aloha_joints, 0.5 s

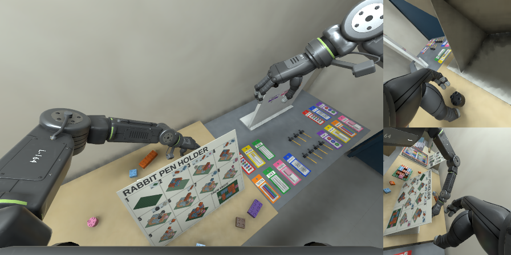R joints 95 66 -78 106 123 -79 -44, 449 -220 423, 0 0 -100, 6 100 0, 51, tips 13 8 105, 20 71 105, 6 71 105, -8 34 55, -18 33 50. L joints 74 23 -118 80 100 -19 -29, 483 8 51, -1 0 -100, -24 97 1, 51, tips 12 -7 104, 20 -71 106, 5 -71 105, -8 -34 55, -18 -33 50. Torso joints 818. Base. Head 0 52. Camera 130 -2 702, 62 0 -79, 0 -100 0
[1.292, 0.396, -2.067, 1.404, 1.750, -0.335, -0.510, 0.64, 0.012, -0.007, 0.104, 0.020, -0.071, 0.106, 0.005, -0.071, 0.105, -0.008, -0.034, 0.055, -0.018, -0.033, 0.050, 1.667, 1.146, -1.364, 1.843, 2.142, -1.372, -0.773, 0.64, 0.013, 0.008, 0.105, 0.020, 0.071, 0.105, 0.006, 0.071, 0.105, -0.008, 0.034, 0.055, -0.018, 0.033, 0.050, 0.818, 0.000, 0.000, 0.000, 0.000, 0.900]

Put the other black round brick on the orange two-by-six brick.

[1.252, 0.386, -2.045, 1.370, 1.757, -0.329, -0.559, 0.62, 0.012, -0.009, 0.104, 0.020, -0.070, 0.106, 0.005, -0.070, 0.105, -0.008, -0.034, 0.055, -0.018, -0.033, 0.049, 1.666, 1.145, -1.364, 1.842, 2.143, -1.372, -0.774, 0.64, 0.013, 0.008, 0.105, 0.020, 0.072, 0.105, 0.006, 0.071, 0.105, -0.008, 0.034, 0.056, -0.018, 0.033, 0.049, 0.819, 0.000, 0.000, 0.000, 0.003, 0.903]
